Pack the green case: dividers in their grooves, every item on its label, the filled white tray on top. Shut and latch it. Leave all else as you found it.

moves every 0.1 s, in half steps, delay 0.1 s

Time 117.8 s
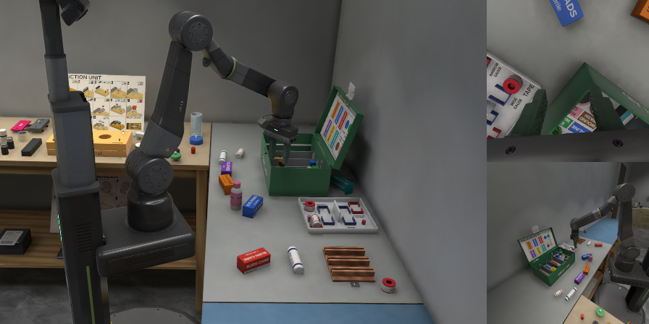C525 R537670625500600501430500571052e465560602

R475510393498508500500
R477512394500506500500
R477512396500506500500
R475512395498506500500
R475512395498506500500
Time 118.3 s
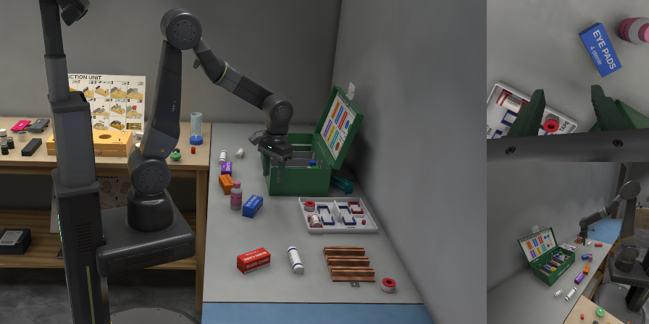C525 R530674594500600501435500576052e459556590

R477510394498508500500
R477510394498508500500
R477512394498506500500
R477512396498506500500
R477512396498506500500
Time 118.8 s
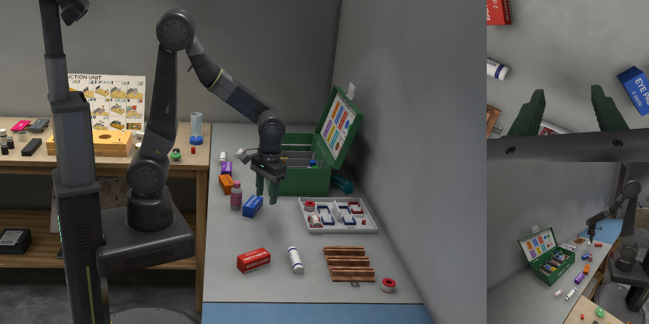C525 R525677568500600501439500579052e458556585

R477512394498506502500
R475512393498508502500
R477514396498508500500
R480526404498506500500
R482538416500504500500
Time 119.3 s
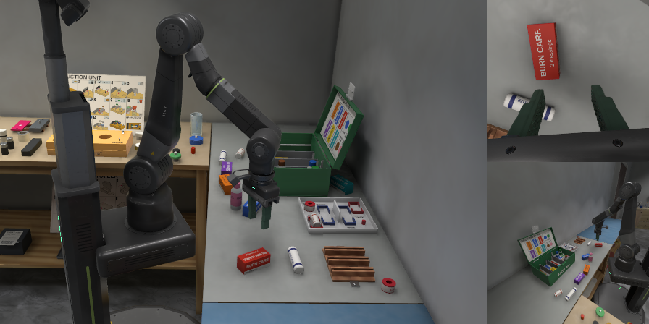C525 R519680540500600500445500583052e461557576

R489546448
R497544479498502500500
R500526498
R500508500
hold
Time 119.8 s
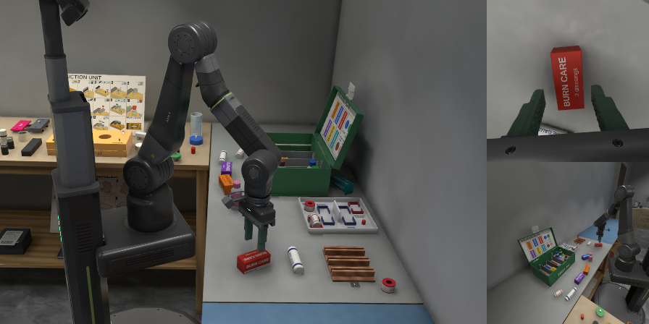C525 R517690531500600500446500584052e470561569

hold
hold
hold
R499498504
R499498506
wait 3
R500516502
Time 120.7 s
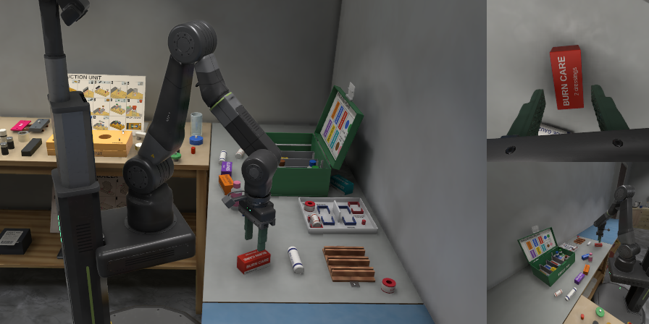C525 R517690531500600500446500584052e470561569

R500532502
R500538502
R500536502
R500532502
R500524502
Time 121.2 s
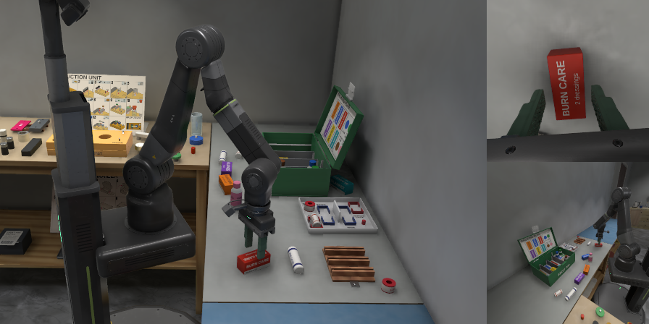C525 R517698531500600500446500584052e478564566

R498514502
hold
hold
R498498502500500500484
hold
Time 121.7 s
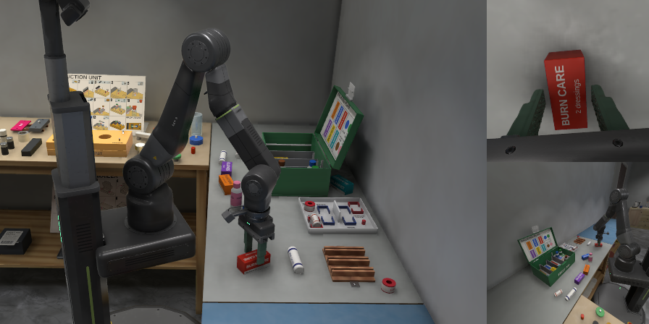C525 R517701531500600500446500584052e479565565

hold
hold
hold
R500498502500500500496
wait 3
R498470502
R499438504
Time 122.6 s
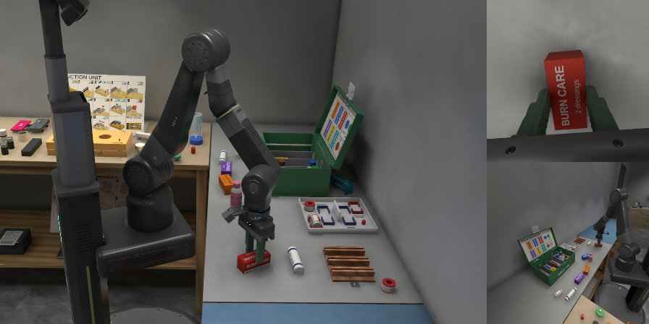C525 R517701531500600500446500584039e479565565

R502410512
R508402527500502500500
R518412553500506500500
R529432579500508500500
R534458598500510500500
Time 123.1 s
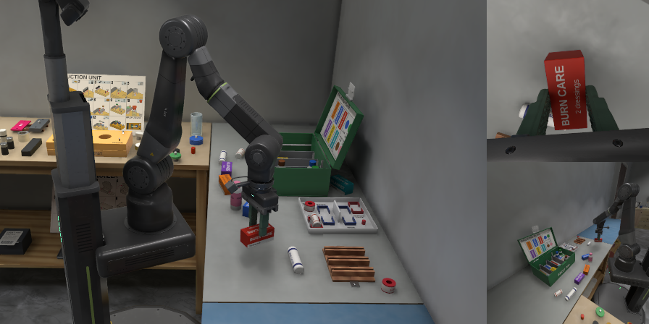C525 R519680537500600500448500585039e463558574

R537478606502510500500
R541488609502510500500
R541490609502512500500
R539490609502512500500
R539490609500510500500
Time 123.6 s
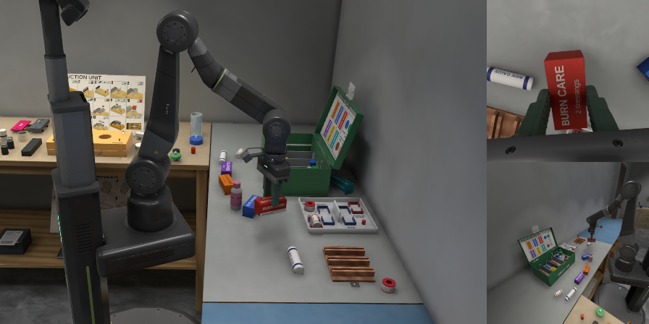C525 R529673565500600499456500590039e459556583

R540490611500510498500
R540490611502512498500
R539490609502512500500
R541490609502510500500
R541490609502510500500
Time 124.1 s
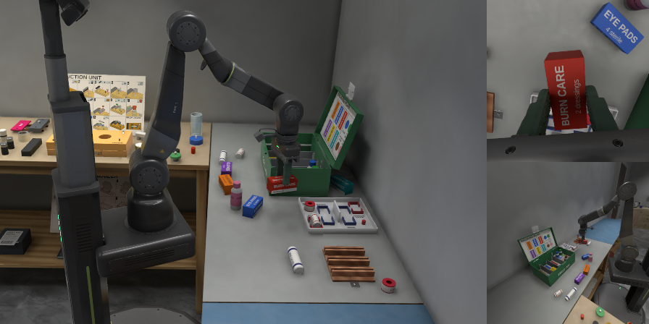C525 R540670594500600499466501594039e464558591

R539490609502512500500
R539490607500512498500
R539490607500510498500
R539490609502510500500
R539490609502512500500
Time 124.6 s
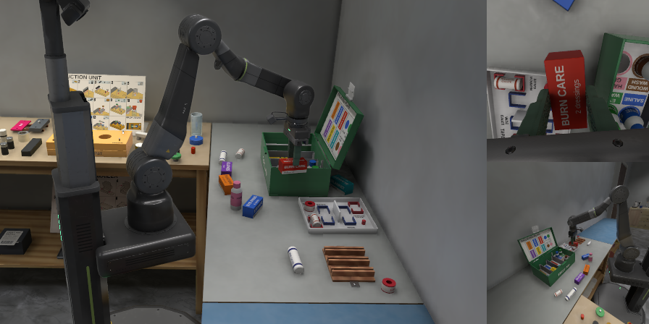C525 R552666626500600499476501597039e475563605

R539488607502512498500
R539488607502510498500
R537488605500510500500
R537490605500510500500
R537502605502510500500
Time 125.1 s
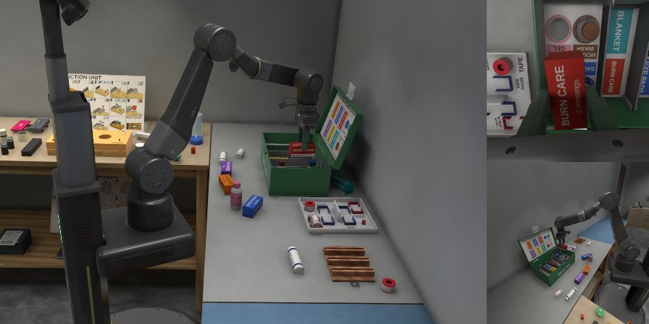C525 R561664652500600499485501599039e483571617

R536520600502510498500
R527554577500508498500
R517578551500506500500
R509576524
R503558507
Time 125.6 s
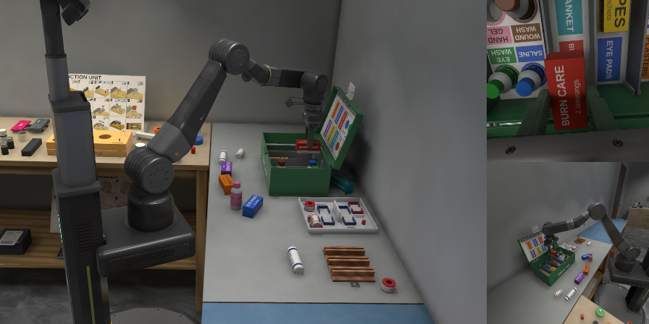C525 R570674675500600499494501600039e493584632

R498530498502500498500
hold
hold
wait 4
R499498496
hold
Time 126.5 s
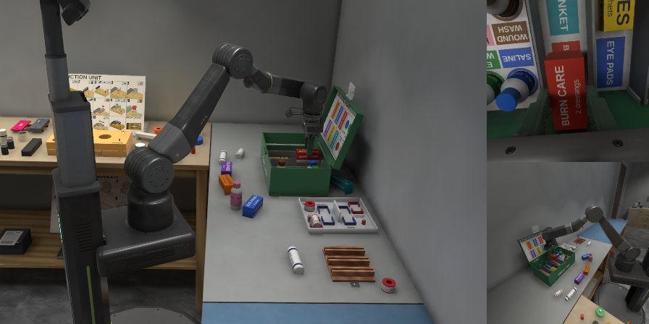C525 R570682676500600500494500600039e495587634

hold
hold
R498522498
R498548498
R498564498
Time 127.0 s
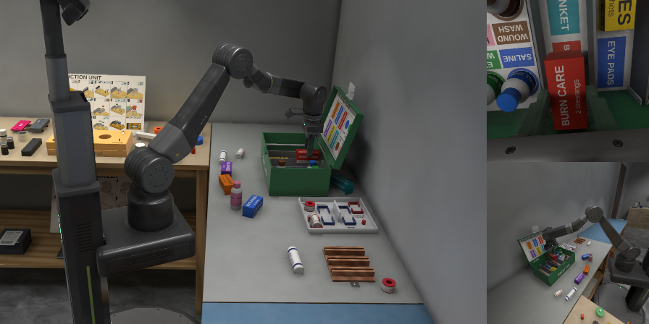C525 R570685675500600500494500600039e497589635

R498562500
R498552500
R498536500500500500510
R498516498500500500504
hold
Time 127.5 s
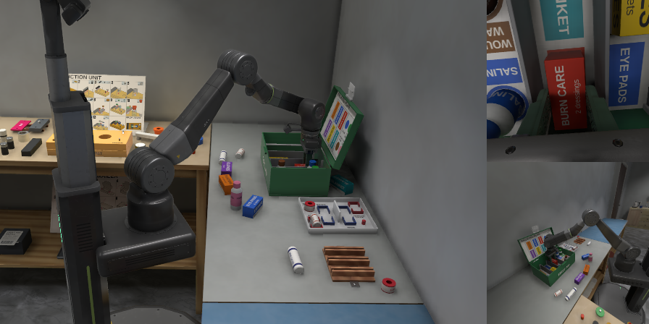C525 R570699676500600500494500600039e500593638

hold
hold
hold
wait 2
R498470498
R497440495
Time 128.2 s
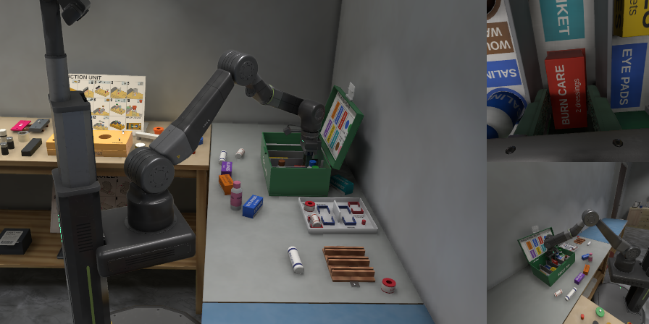C525 R570699676500600500494500600043e500593638

R486412486500498500500
R474404474500496500494
R452418455500492500500
R433444436500488500500
R420470424500486500500
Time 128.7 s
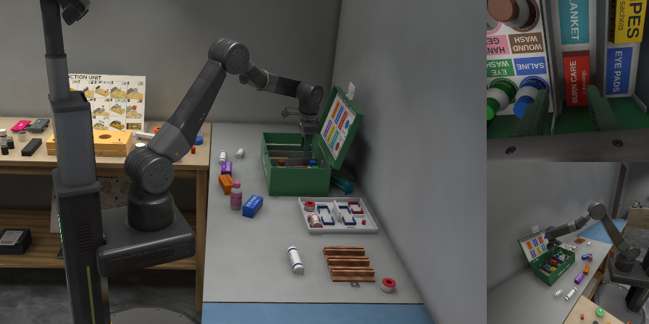C525 R562678668500600500490500599043e487577627

R417486421500488500500
R417494421500488502500
R417494419500486502500
R417492419498486500500
R415492419498486500500
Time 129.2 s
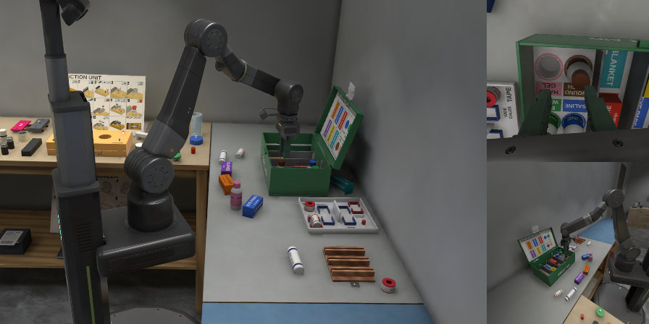C525 R541675647500600500477500597037e470563611

R415492421500486500500
R417494421500486502500
R417494421500486502500
R417494421498486500500
R417492421498488500500
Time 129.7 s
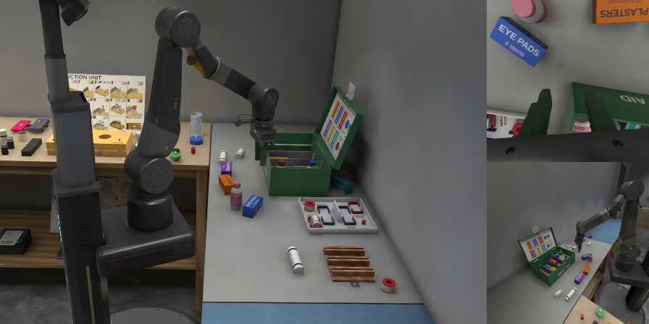C525 R518673626500600500464500593037e450555595

R422496426500488502500
R443508445500490502500
R468518469
R488514488
hold
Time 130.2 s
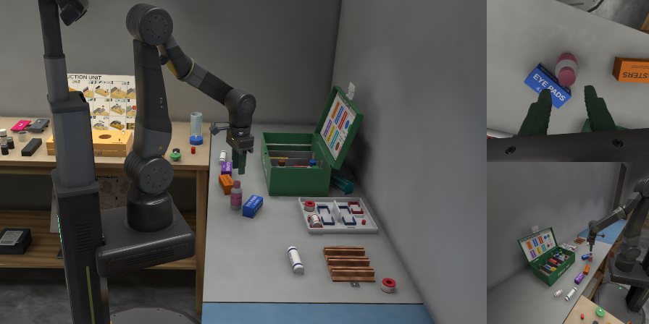C525 R503675612500600500457500590037e440554587

R500500500
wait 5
R500500502
hold
R500500500
hold
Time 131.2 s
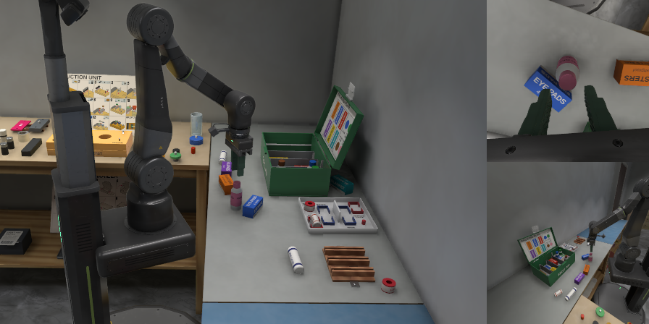C525 R503675612500600500457500590037e440554587

R500510500
R500530500
R502542500
R502542500
R500540498
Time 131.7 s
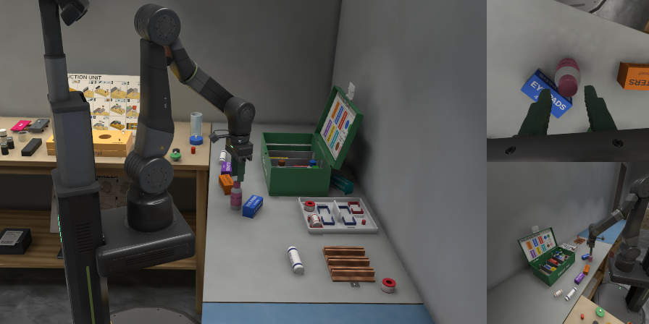C525 R504682612500600500457500590037e446554591

R498534498
R498524500
hold
R500502500
hold
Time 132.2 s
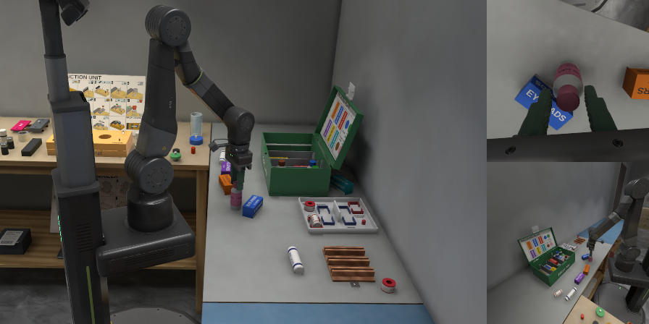C525 R503688612500600500457500590037e451555595

R500500500500498500483
hold
hold
hold
hold
hold
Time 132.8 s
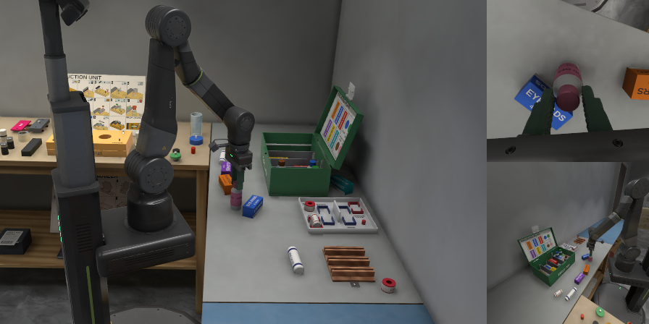C525 R503688612500600500456500590024e451555595

hold
R500498500500500500494
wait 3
R500474500
R500446500
R498418498
R498402500
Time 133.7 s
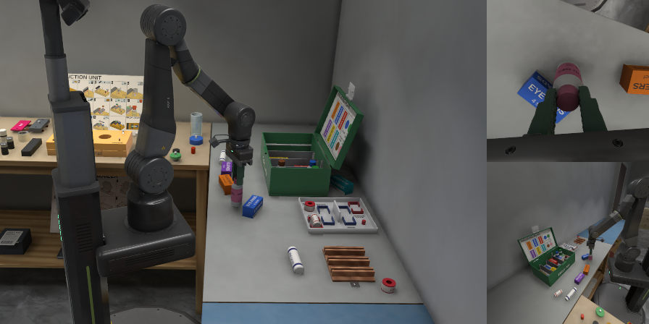C525 R504682612500600500456500590024e446554591

R502396502
R511400508500496500500
R535418525500484500500
R558440545500474500500
R574460557500468500500
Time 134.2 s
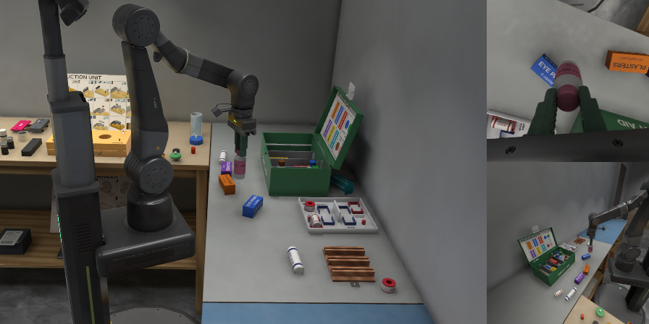C525 R506657614500600500452500588024e432554582

R578470560500464500500
R578472560500464500500
R578472560500464500500
R578472558500464498500
R578476558500464498500
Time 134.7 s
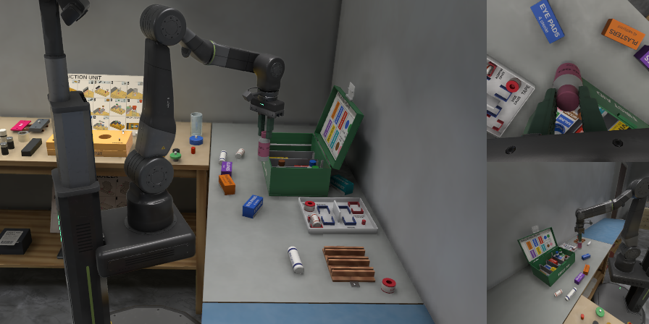C525 R529647632499600500424500565024e453556596

R575490555500466500500
R565512550500470500500
R540552532502482498500
R514586512502492498500
R500602498
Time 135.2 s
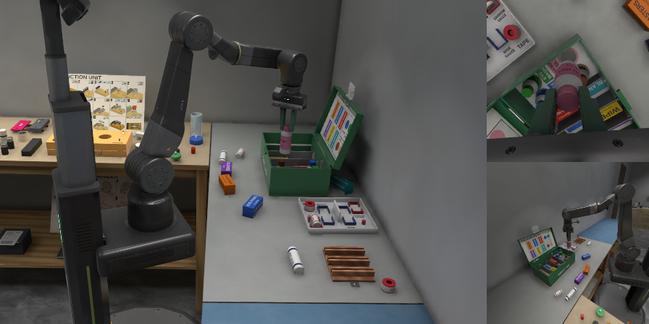C525 R545652644500600500411500545024e468561607

R496598497
R496576497
R496552497
R498526498
hold
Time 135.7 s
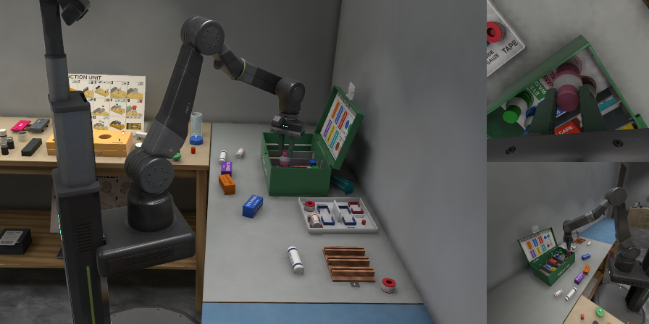C525 R545672644500600500410500544024e473564611

hold
hold
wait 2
R496496497
hold
hold
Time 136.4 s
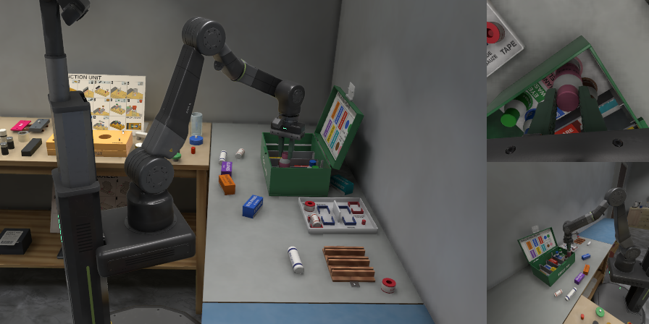C525 R545673643500600500410500544024e474565612

hold
R498508500
R496518499
R496524499
R498524500
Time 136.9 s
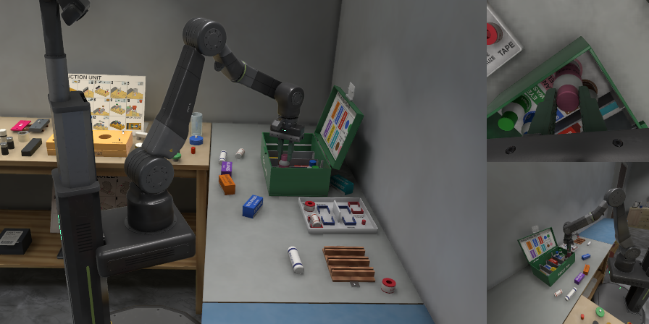C525 R545676644500600500410500544024e474565612

R498528500
R498534500
R498534498
R498530498
R498516498
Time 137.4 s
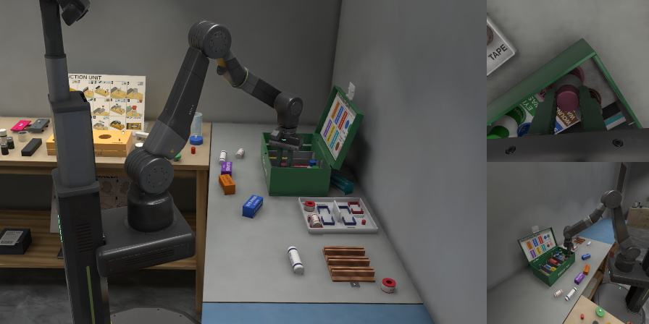C525 R545685644500600500410500544024e478567615

R498504500
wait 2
R500498500500500500510
R500498498500500500509
R498498498
hold
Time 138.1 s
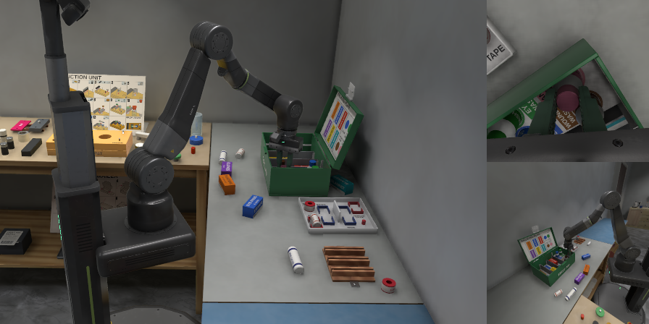C525 R545686644500600500410500544024e479568616

hold
hold
R498486500
R498462500
R496434497
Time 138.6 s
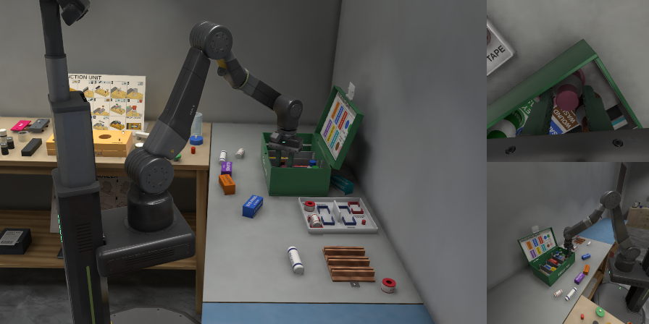C525 R545685644500600500410500545033e479568615

R493412491
R480422473500500500519
R459454446500498500500
R442486425500496500500
R436502416500496500500
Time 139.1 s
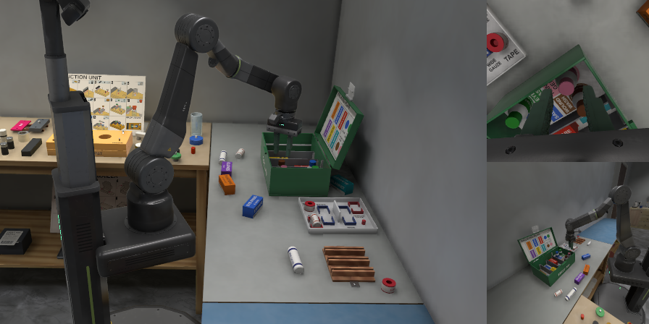C525 R539668636500600500410500544051e465560604

R436508416500496500500
R436510416
R437518418498496500500
R441530423498496502500
R456552441
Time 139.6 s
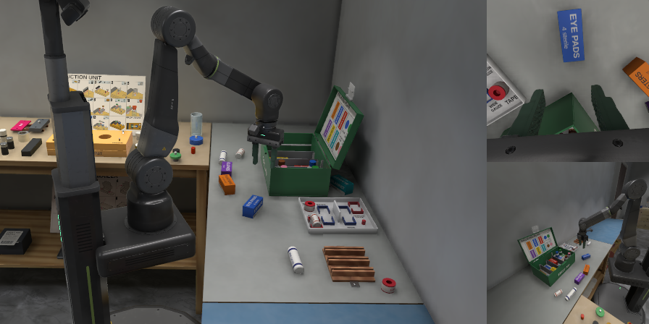C525 R522672614501600500408500540052e452555593

R478576469
R493582491
R498566500
R498538500
R498514500
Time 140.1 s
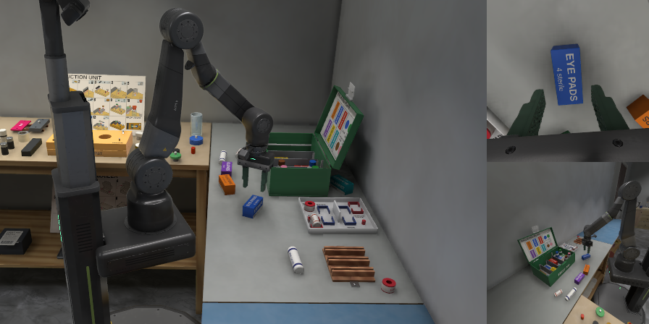C525 R518688608500600500408500540052e461557597

R498502500
hold
hold
R500514500
R500530500
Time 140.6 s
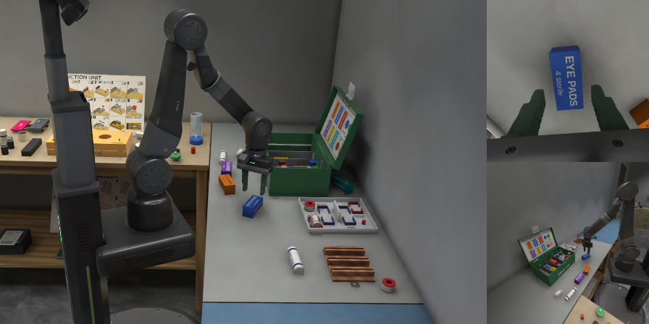C525 R517690607500600500408500540052e462558598

R500538500500498500500
R500538500
R498532500
R498524500
R498512500
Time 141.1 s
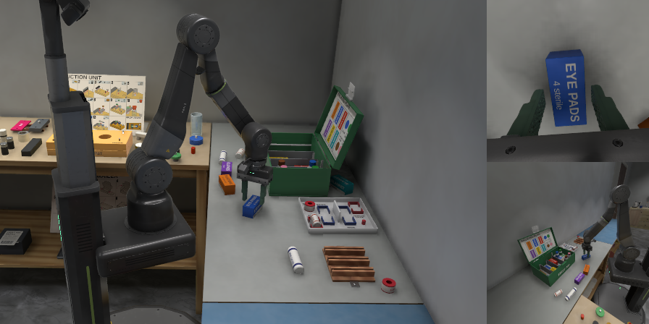C525 R517700608500600500408500539052e472562602

R500504500
hold
R498500500500500500484
hold
hold
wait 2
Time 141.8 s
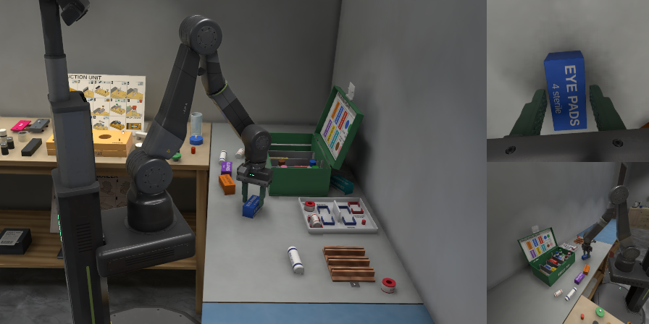C525 R517701608500600500408500539039e472562603

hold
hold
R500498500500500498496
hold
R498498500500500500500
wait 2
R500474498
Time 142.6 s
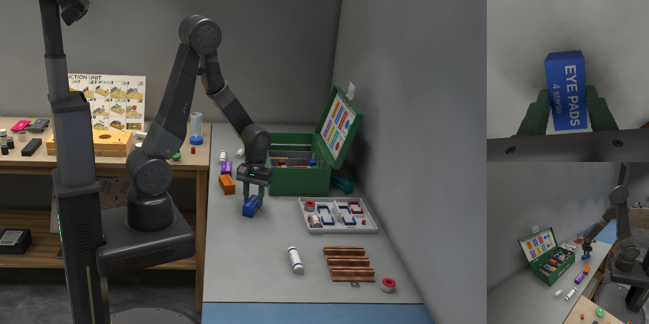C525 R517701608500600500408500539039e472562603

R500444498
R498416500
R500400502
R504394511500504500500
R514400526500510500500
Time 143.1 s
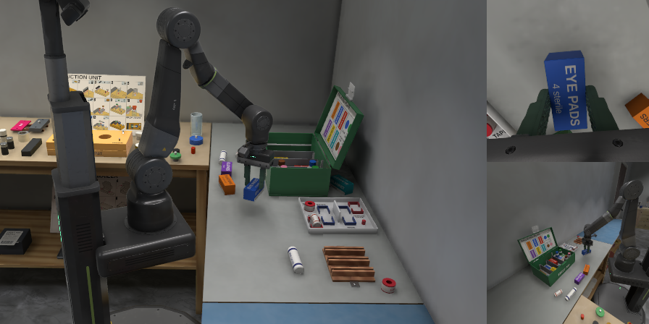C525 R518679608500600500408500540039e454556593

R529422551500518500500
R542446571500526502500
R550472586500532502500
R555490591502534500500
R555498593502534498500
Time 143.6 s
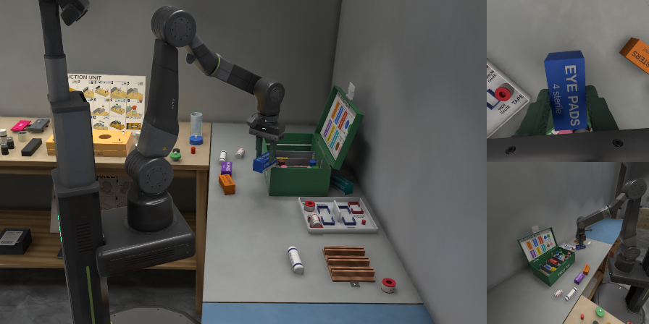C525 R528666625500600499419500559039e454556596

R555500593500534498500
R553500593500534500500
R553500593502534500500
R553500591502534498500
R553498591502532498500
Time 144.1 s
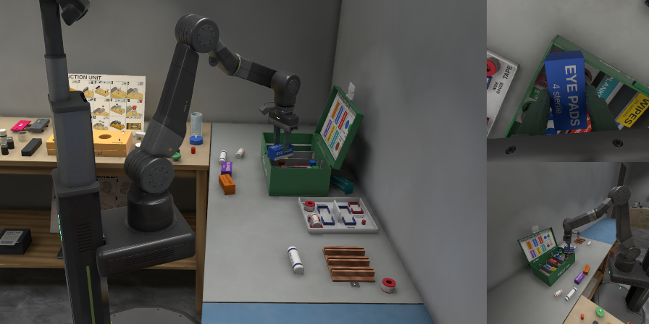C525 R544666652500600499444500583039e472564614

R553498591502532500500
R553498593500534500500
R553500591500534498500
R553500591502534498500
R554504589502534498500
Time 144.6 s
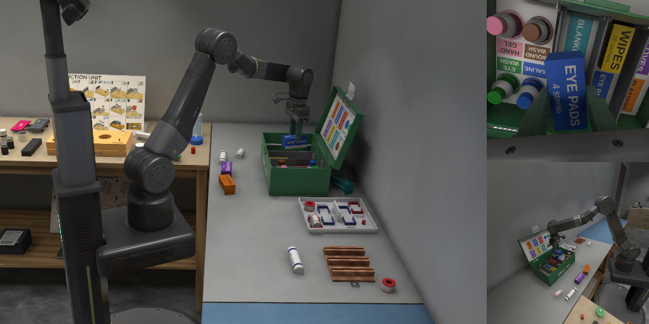C525 R557666675500600499469501595039e482574627

R552514586502532500500
R542542573500526500500
R531564553500520498500
R516564527502510498500
R505548507
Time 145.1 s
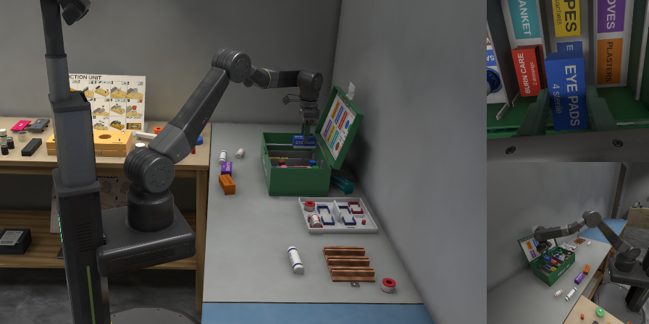C525 R569677694500600499493501600039e494593643

R498526498
R498508498500500500500
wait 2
R498498498
hold
R498512498
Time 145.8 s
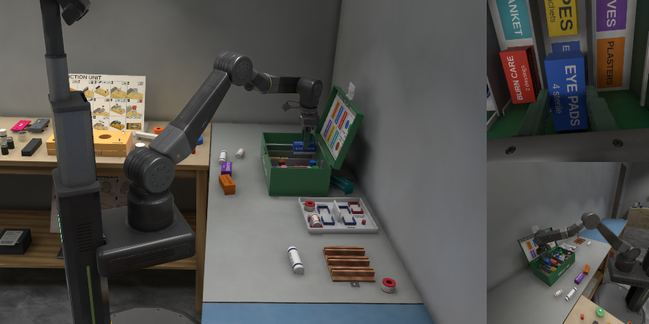C525 R569682695500600500494500600039e496596644

R498534498
R498554498
R498564498
R498560498
R498544498
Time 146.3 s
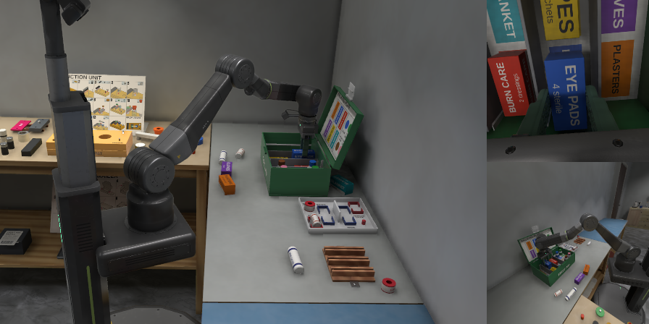C525 R569692695500600500494500600039e498599646

R498524498500500500510
R498510498500500500504
R500500498
hold
hold
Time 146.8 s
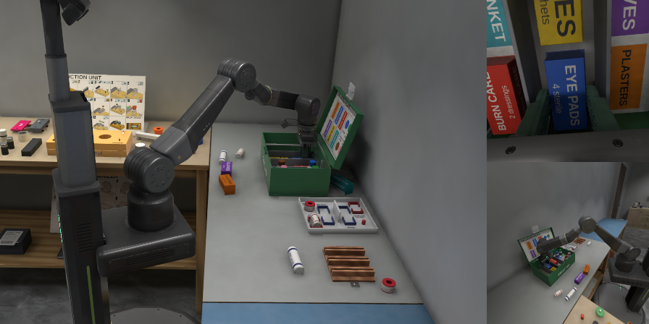C525 R569699695500600500494500600047e499602648

hold
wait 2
R498470498
R496440497
R483412493500492500500
R465408489500482500509
